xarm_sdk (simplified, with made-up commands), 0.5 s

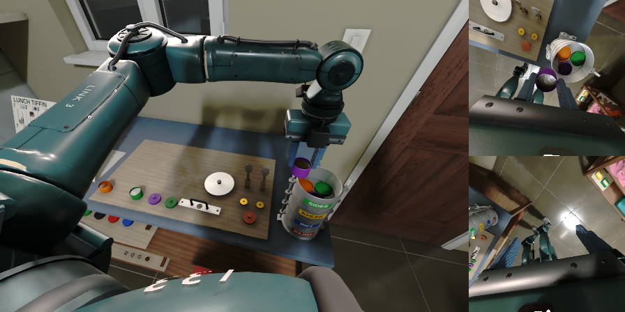R 281 -381 380, 0 1 -100, -48 -88 0, 110. L 452 7 309, 0 0 -100, 27 -96 0, 41. Base. Head 23 43. Camera 106 32 614, 67 29 -68, 39 -92 0
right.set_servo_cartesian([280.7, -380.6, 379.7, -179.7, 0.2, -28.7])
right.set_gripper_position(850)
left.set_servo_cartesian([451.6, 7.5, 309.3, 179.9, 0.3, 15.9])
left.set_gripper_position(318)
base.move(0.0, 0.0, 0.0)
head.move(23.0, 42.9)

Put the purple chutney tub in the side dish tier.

right.set_servo_cartesian([280.6, -380.6, 379.7, -179.7, 0.3, -28.7])
left.set_servo_cartesian([464.2, -56.7, 271.9, 179.7, 0.0, 11.1])
left.set_gripper_position(241)
head.move(22.8, 42.9)
